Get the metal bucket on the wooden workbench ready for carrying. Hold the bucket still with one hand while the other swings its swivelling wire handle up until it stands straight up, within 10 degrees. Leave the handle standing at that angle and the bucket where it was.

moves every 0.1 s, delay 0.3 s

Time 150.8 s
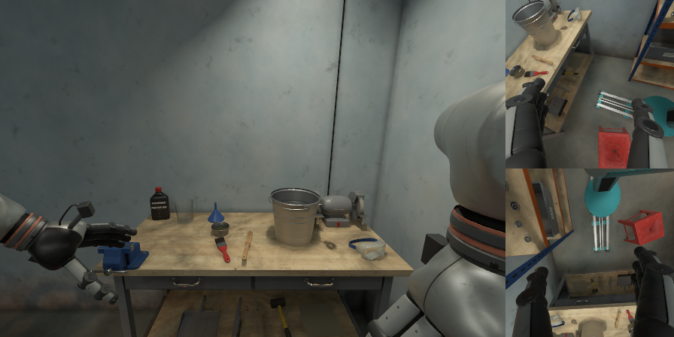C512 R545559286500600500400500502126t500425645i523574647m500574647r477574647e625498261 L429573352563567539530525408126t500576645i523426647m500426647r477426647e355586277

hold
R499501503
R497502514503502498500
R493505532508505495500
R488508549513508492500
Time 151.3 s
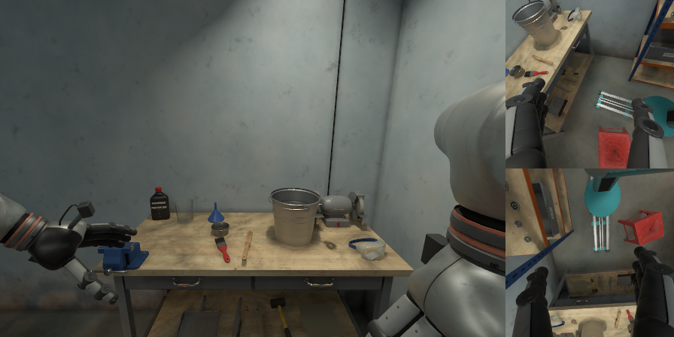C512 R545559286500600500400500502126t500425645i523574647m500574647r477574647e625498261 L429573352563567539530525408126t500576645i523426647m500426647r477426647e355586277

R484509563517509490500
R483510571520507490500
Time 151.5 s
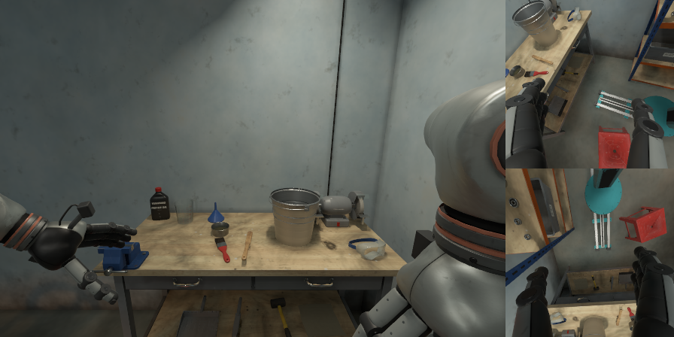C512 R544560291502600503400502504126t500425645i523574647m500574647r477574647e623497263 L429573352563567539530525408126t500576645i523426647m500426647r477426647e354586277

R484509571521505490500
R485507563520504491500
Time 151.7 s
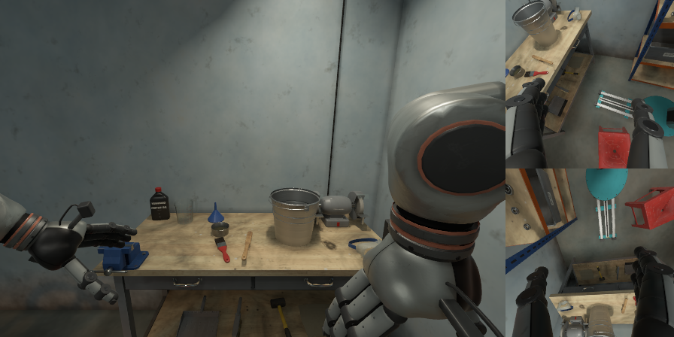C512 R541562303510599513401508511126t500425645i523574647m500574647r477574647e616493266 L429573352563567539530525408126t500576645i523426647m500426647r477426647e354586277

R487504549517502493500
R491502531512500495500
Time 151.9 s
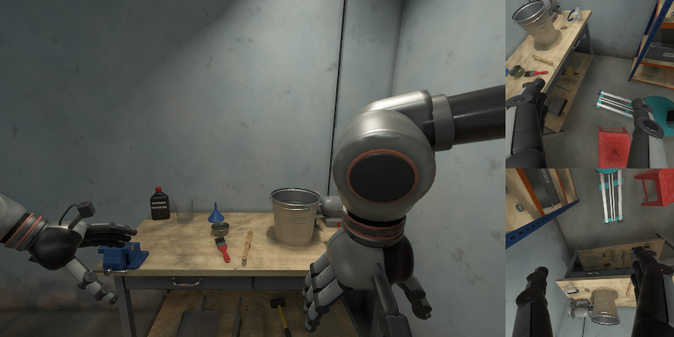C512 R538564319519595526403514518126t500425645i523574647m500574647r477574647e605489271 L429573352563567539530525408126t500576645i523426647m500426647r477426647e355586277

R496500513
R500500503
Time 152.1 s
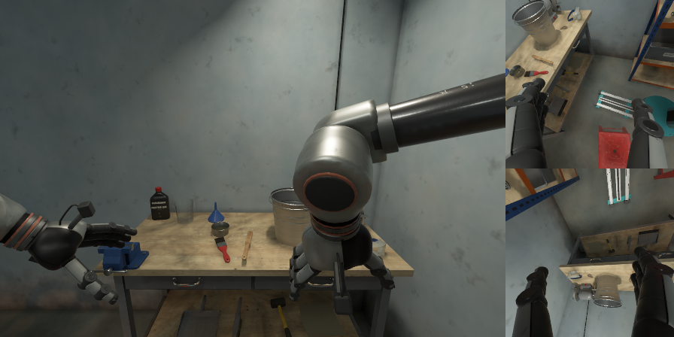C512 R535565332526589538404518523126t500425645i523574647m500574647r477574647e594487276 L429573352563567539530525408126t500576645i523426647m500426647r477426647e355586277

R501500500502500500500
hold
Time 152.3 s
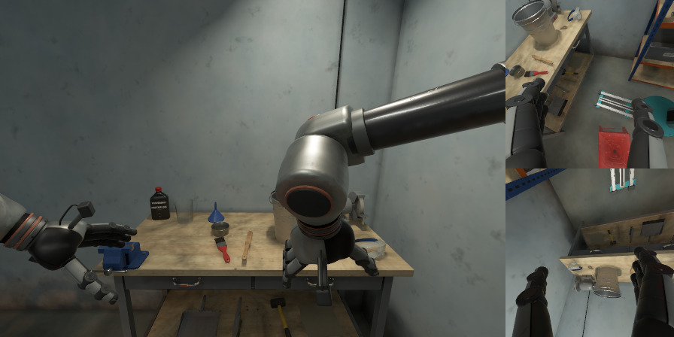C512 R534565338529585543405520524126t500425645i523574647m500574647r477574647e588486278 L429573352563567539530525408126t500576645i523426647m500426647r477426647e355586277

hold
B505500500
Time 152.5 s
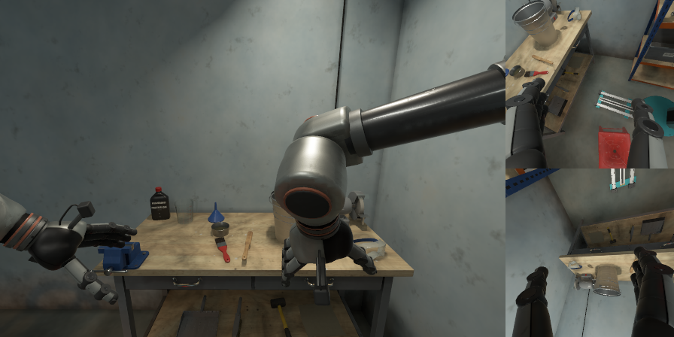C512 R534565338528585544405519524126t500425645i523574647m500574647r477574647e587486279 L429573352563567539530525408126t500576645i523426647m500426647r477426647e355586277

B516500500
B530500500
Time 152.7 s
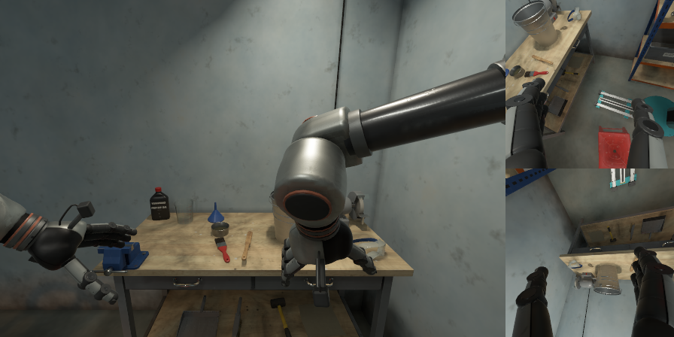C512 R534565338529585545405519524126t500425645i523574647m500574647r477574647e587486279 L429573352563567539530525408126t500576645i523426647m500426647r477426647e355586277

B543500500
B553501500
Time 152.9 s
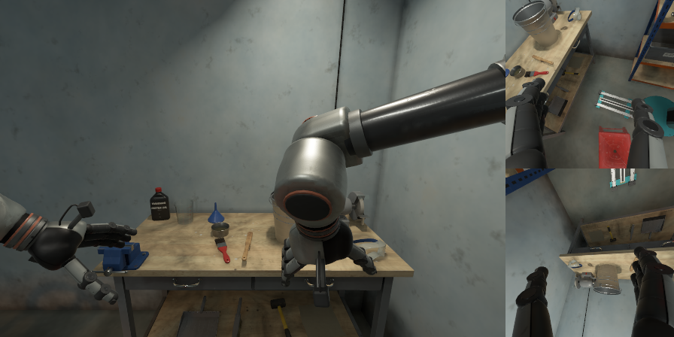C512 R534565338529584545405519524126t500425645i523574647m500574647r477574647e587486279 L429573353563567539530525408126t500576645i523426647m500426647r477426647e355586277

B559501500
B560500501
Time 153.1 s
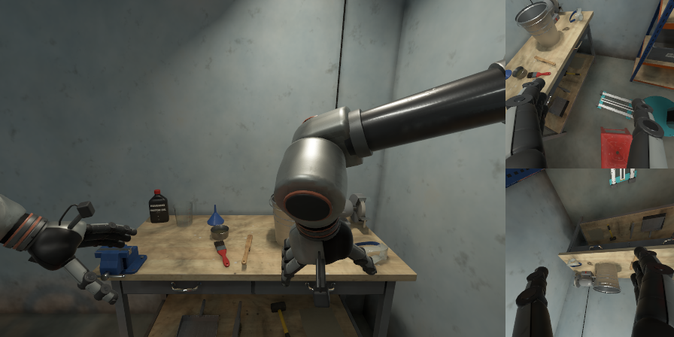C512 R534565338529584546405519524126t500425645i523574647m500574647r477574647e587486278 L429572353563567539530525408126t500576645i523426647m500426647r477426647e355586277

B557500501
B550500500
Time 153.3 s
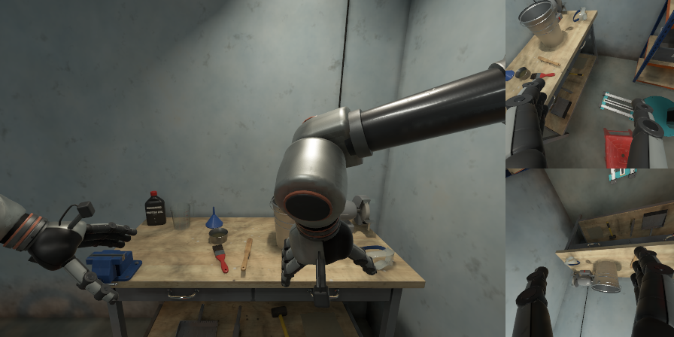C512 R534565338529585545405519524126t500425645i523574647m500574647r477574647e587486275 L429573352563567539530525408126t500576645i523426647m500426647r477426647e354586274

B541500500
B528501500
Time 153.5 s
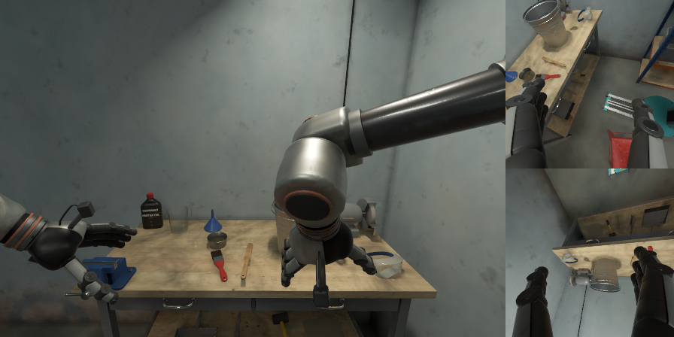C512 R534566338529585545405519524126t500425645i523574647m500574647r477574647e587486274 L429573352563567539530525408126t500576645i523426647m500426647r477426647e355586273

B514501500
B506499500
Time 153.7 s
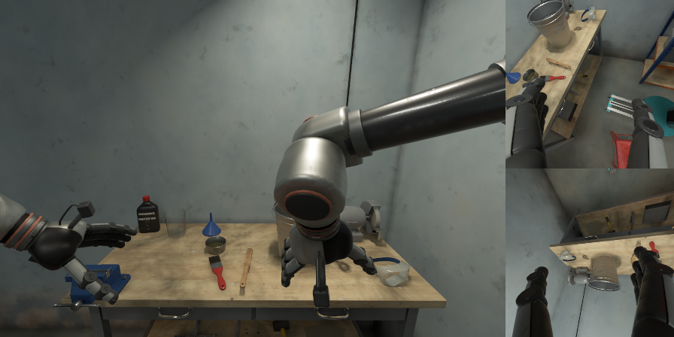C512 R534566338529585545405519524126t500425645i523574647m500574647r477574647e587486275 L429573352563567539530525408126t500576645i523426647m500426647r477426647e355586274

B509499499
B519501497
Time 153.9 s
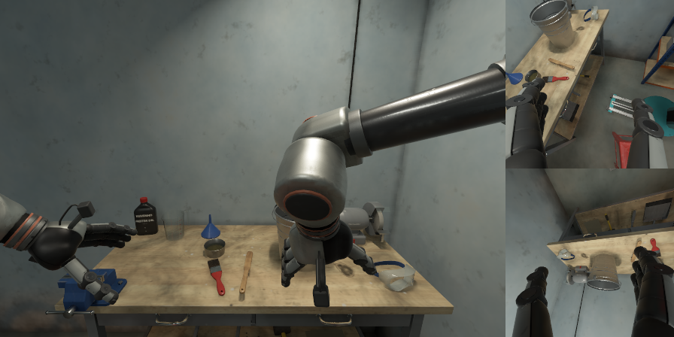C512 R534566338529585545405519524126t500425645i523574647m500574647r477574647e587486276 L429574352563567538530524408126t500576645i523426647m500426647r477426647e355586274

R501502505 B530501495
B540500494
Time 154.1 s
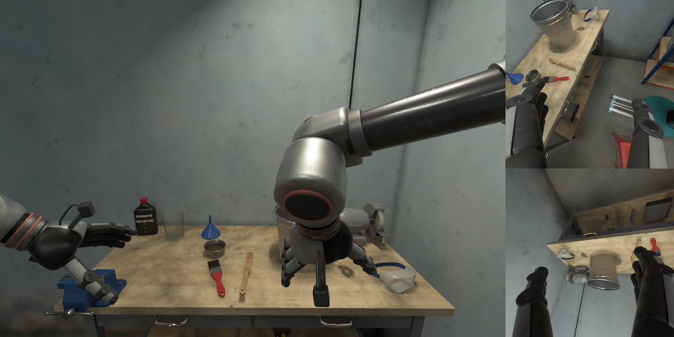C512 R534565338529585545405519524126t500425645i523574647m500574647r477574647e587486278 L429573352564567539530525408126t500576645i523426647m500426647r477426647e355586277

B549500493
B555501492
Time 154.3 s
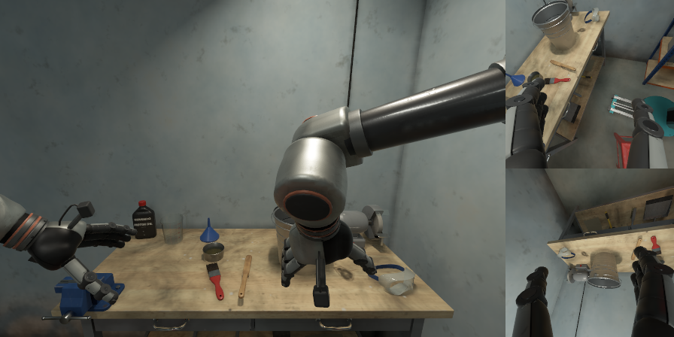C512 R533565338528584546405519524126t500425645i523574647m500574647r477574647e586486280 L429572353563567540530526408126t500576645i523426647m500426647r477426647e354587278

B560502492
B564502491
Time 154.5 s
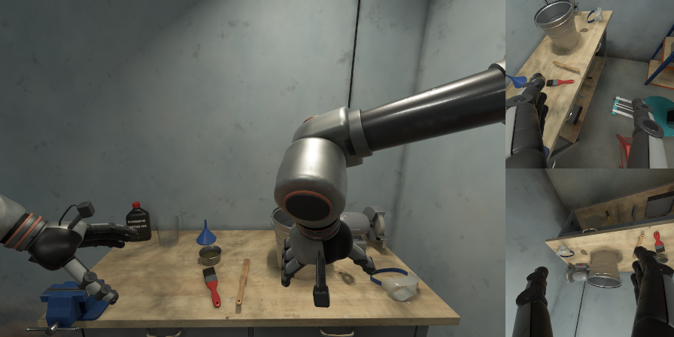C512 R534565338529584545405519524126t500425645i523574647m500574647r477574647e587486276 L429573352563567539530525408126t500576645i523426647m500426647r477426647e355586274

B566502490
B566503490
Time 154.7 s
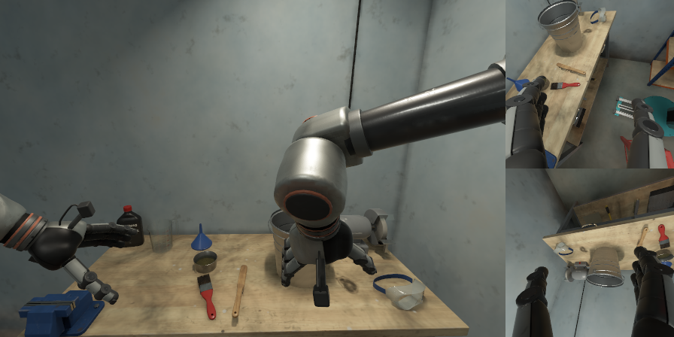C512 R534565338529585545405519524126t500425645i523574647m500574647r477574647e587486275 L429573352563567539530525408126t500576645i523426647m500426647r477426647e354586273

B566504491
B564504491
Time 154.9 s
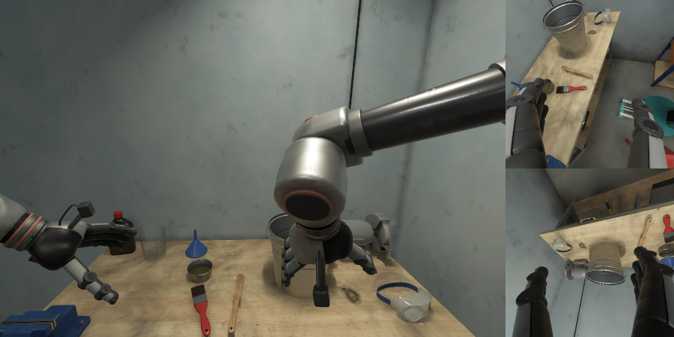C512 R534565338529584545405519524126t500425645i523574647m500574647r477574647e587486276 L429573353563567539530525408126t500576645i523426647m500426647r477426647e355586274

B560504491
B555504492
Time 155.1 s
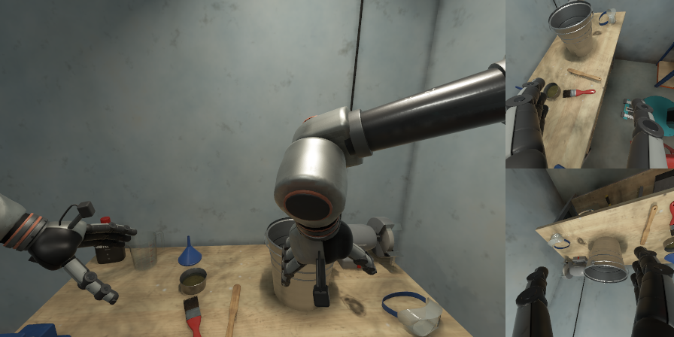C512 R534566338529585545405519524126t500425645i523574647m500574647r477574647e587486274 L429573352563567539530525408126t500576645i523426647m500426647r477426647e355586272

B548504493
B540503494
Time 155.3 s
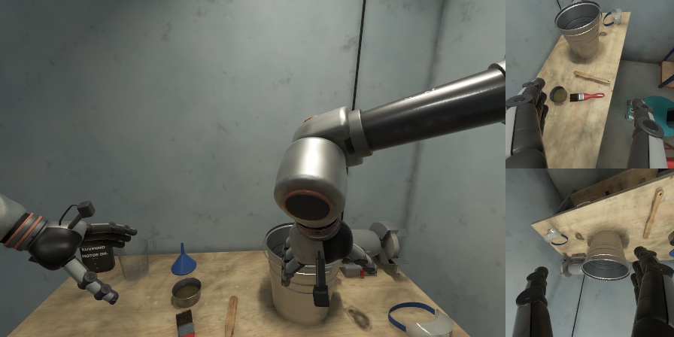C512 R534565338529585545405519524126t500425645i523574647m500574647r477574647e587486275 L429573352563567539530525408126t500576645i523426647m500426647r477426647e355586273

B532503495
B518502497
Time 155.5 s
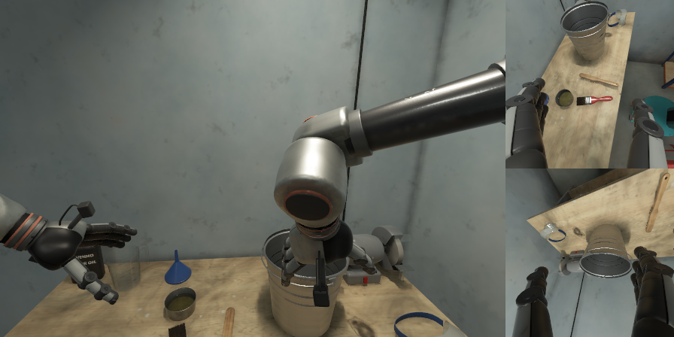C512 R534565338529585545405519524126t500425645i523574647m500574647r477574647e587486275 L429573352563567539530525408126t500576645i523426647m500426647r477426647e355586273

hold
hold
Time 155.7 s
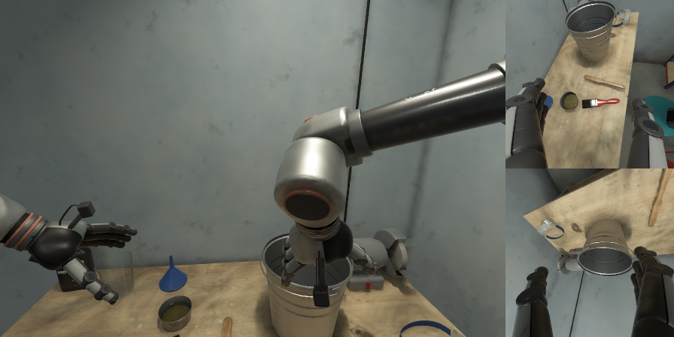C512 R534566338529585545405519524126t500425645i523574647m500574647r477574647e587486276 L429573352563567539530524408126t500576645i523426647m500426647r477426647e355586274

hold
hold
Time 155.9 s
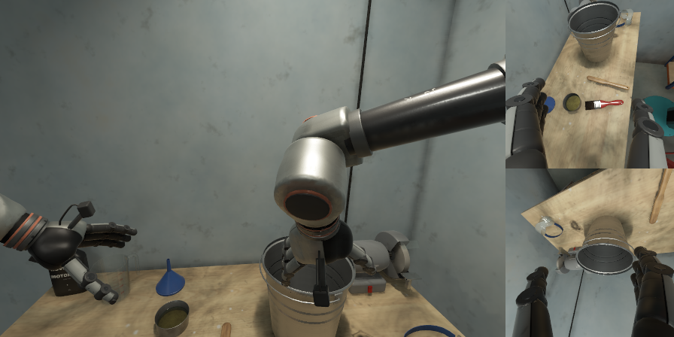C512 R534566338529585545405519524126t500425645i523574647m500574647r477574647e587486277 L429574352563567538530524408126t500576645i523426647m500426647r477426647e355586275

hold
hold
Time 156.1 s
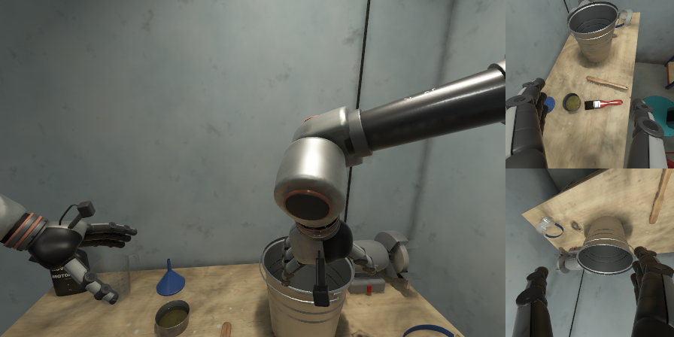C512 R534565338529585545405519524126t500425645i523574647m500574647r477574647e587486279 L429573352563567539530525408126t500576645i523426647m500426647r477426647e355586278

hold
hold
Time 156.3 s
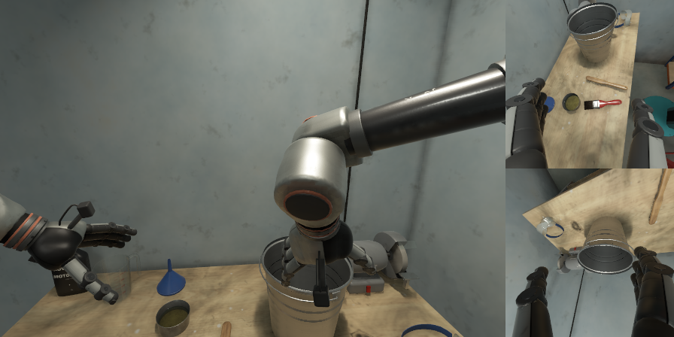C512 R534565338529584545405519524126t500425645i523574647m500574647r477574647e587486279 L429573353563567539530525408126t500576645i523426647m500426647r477426647e355586278

hold
hold
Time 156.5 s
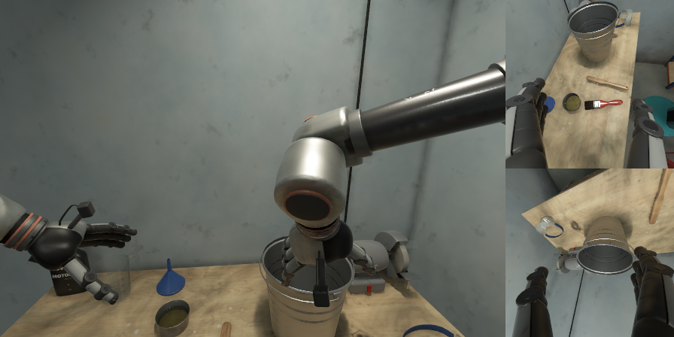C512 R534566338529585545405519524126t500425645i523574647m500574647r477574647e587486278 L429573352563567539530525408126t500576645i523426647m500426647r477426647e355586276

hold
R502501506500499501500t500504500i500496500m500496500r500496500 L505501502498497498500t500495500i500505500m500505500r500505500
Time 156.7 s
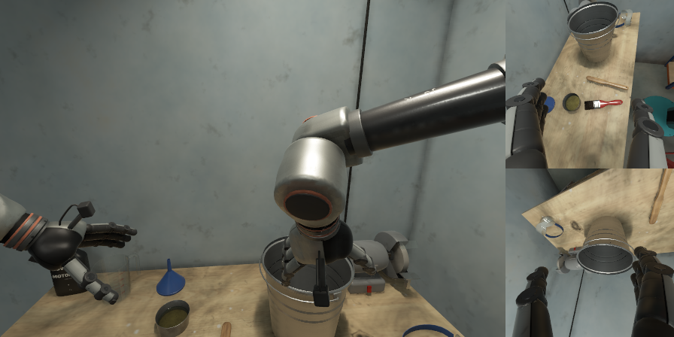C512 R534565338529585545405519524126t500425645i523574647m500574647r477574647e587486279 L429573352563567539530525408126t500576645i523426647m500426647r477426647e355586277

R505502509t500510500i500490500m500490500r500490500 L512501502495495495500t500490500i500510500m500510500r500510500
R510503513500498502500t500511500i500489500m500489500r500489500 L520501503493492493500t500488500i500512500m500512500r500512500
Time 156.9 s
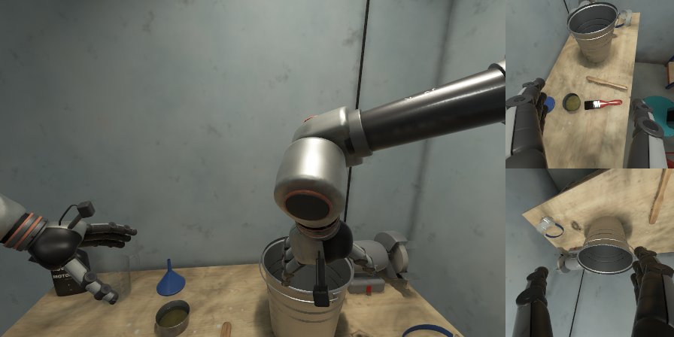C512 R534565338529584545405519524126t500425645i523574647m500574647r477574647e587486279 L429573352563567539530525408126t500576645i523426647m500426647r477426647e355586277

R512504517500497503500t500510499i500489499m500489499r500489499 L525502505491489491500t500490500i500511500m500511500r500511500
R513505519500496503500t500508499i500489499m500489499r500489499 L528503505490488490500t500492500i500511500m500511500r500511500
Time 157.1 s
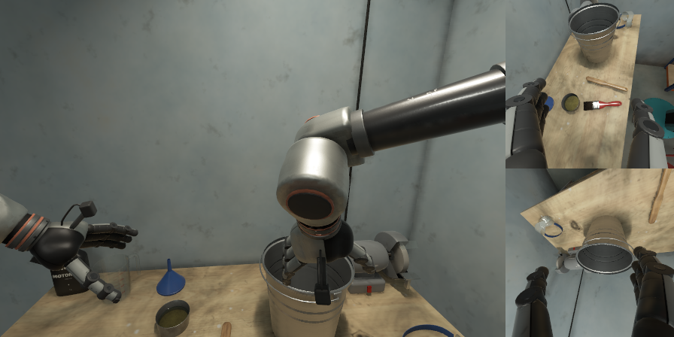C512 R534565339528585545405519523126t500427645i523571647m500571647r477571647e588486279 L431573352564566539534522408126t500573645i523429647m500429647r477429647e355586277

R513505519500496503500t500507500i500489500m500489500r500489500e521515509 L527504505490488490500t500494500i500511500m500511500r500511500
R513505519500497503500t500506500i500488500m500488500r500488500e524519512 L526504504490488490500t500494500i500511500m500511500r500511500
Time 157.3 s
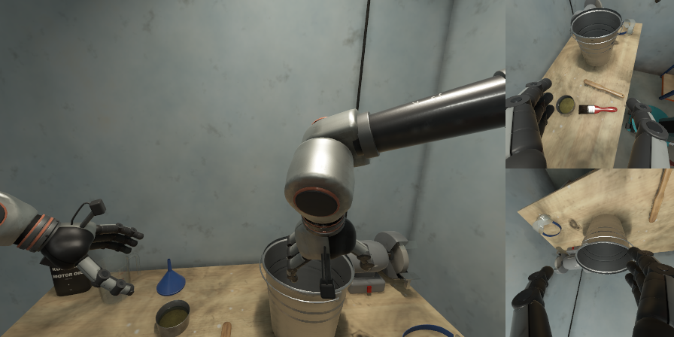C512 R537566343526585546404517522111t500434646i523563647m500563647r477563647e590488280 L435574354565565540541514410110t500565645i523437647m500437647r477437647e357587280

R513505518500497503500t500507500i500487500m500487500r500487500e521518510 L526503504490488489500t500493500i500511500m500511500r500511500
R514506518501497503500t500508500i500488500m500488500r500488500 L527504504490488489500t500492499i500511500m500511500r500511500
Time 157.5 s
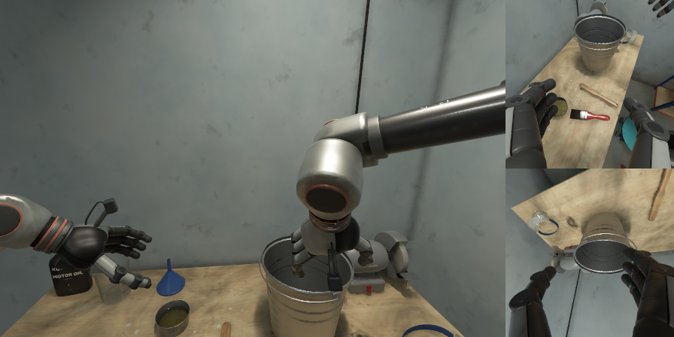C512 R539567347522586546403515519100t500439645i523556646m500556646r477556646e594490281 L442574354566563541550504413100t500561646i523443647m500443647r477443647e358589282

R514506518501497503500t500509499i500488500m500488500r500488500 L527504504490488490500t500492499i500511500m500511500r500511500
R514506517500497503500t500509499i500488500m500488500r500488500 L527504503490488490500t500491500i500512500m500512500r500512500
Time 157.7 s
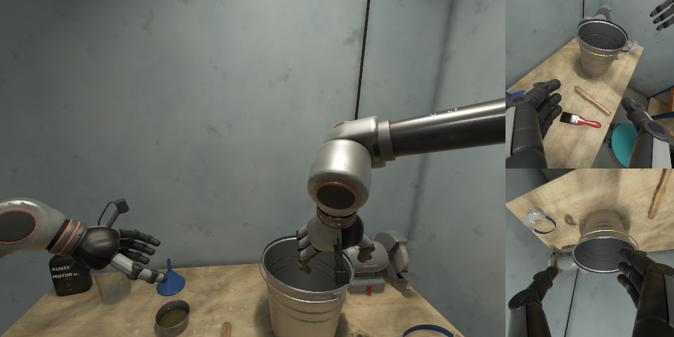C512 R542568351519587546402513517090t500442645i523550647m500550647r477550647e599494284 L447575355567561542558493419090t500558646i523450647m500450647r477450647e361590285

R515507518500496503500t500510500i500488500m500488500r500488500 L527505503490488490500t500490500i500512500m500512500r500512500
R516507518500496502500t500511500i500495500m500495500r500495500 L526505503490488490500t500490500i500506500m500506500r500506500
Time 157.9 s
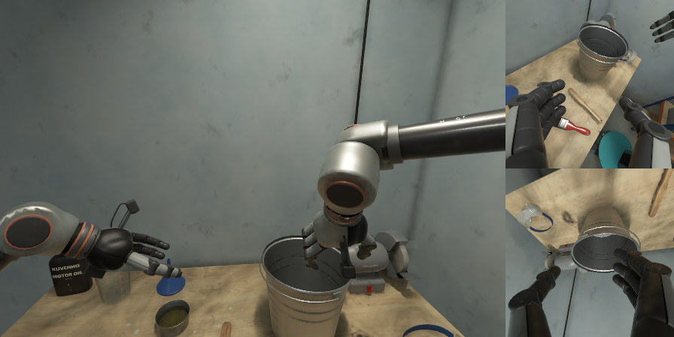C512 R545570355516587547402510515079t500446645i523542646m500542646r477542646e603497285 L453576356568559543564481425080t500554645i523456647m500456647r477456647e363591287

R515507517501497502500t500511500i500495500m500495500r500495500e518518505 L526506503490488490500t500490500i500505500m500505500r500505500
R515508517501497503500t500512500i500498500m500498500r500498500e520523506 L526506503491488490500t500490500i500504500m500504500r500504500
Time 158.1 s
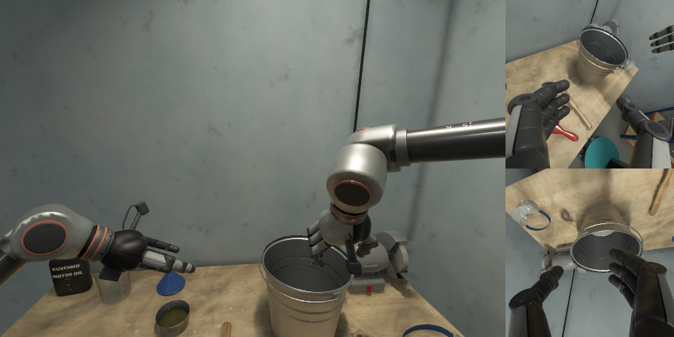C512 R548571359513587547401508512067t500451645i523535647m500535647r477535647e607500286 L459577357568558545569471433069t500550645i523463647m500463647r477463647e366593290

R516508517500497503500t500508500i500499500m500499500r500499500e519521504 L526506502490488490500t500488500
R516508517500497503500t500507499i500495499m500495499r500495499e515517503 L526506502490488490500t500496499i500503499m500503499r500503499
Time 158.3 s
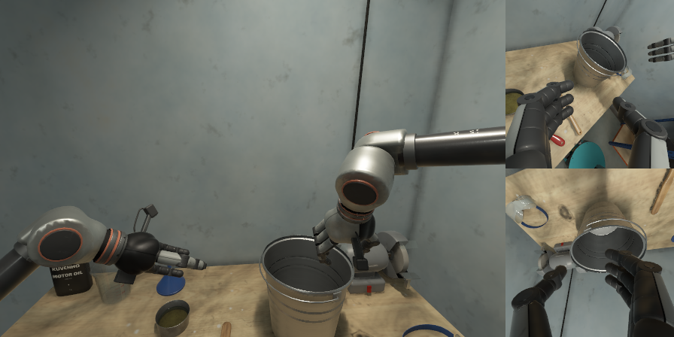C512 R552573363510587548401507509057t500457645i523531647m500531647r477531647e610503287 L465578358568556547572461443059t500544645i523467647m500467647r477467647e369594293

R516509516500497503500t500502500i500499500m500499500r500499500e514514501 L525506502490488490500t500487497i500508498m500508498r500508498
R516509515501496503500t500502500i500499500m500499500r500499500 L524508501490488489500t500496500i500500499m500500499r500500499
